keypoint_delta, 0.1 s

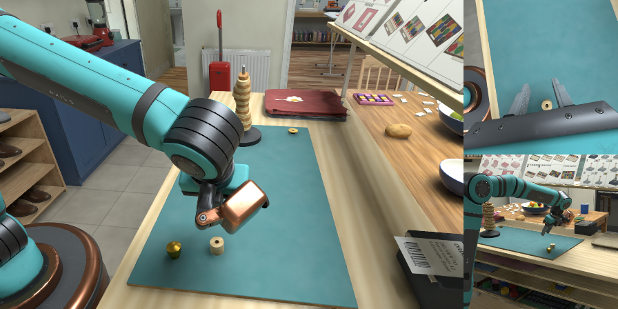R -21 365 424, 6 88 48, 99 0 -12, 44. Camera 461, 0 52 86, 100 0 0

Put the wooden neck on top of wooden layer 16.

R494519452498501497499501498
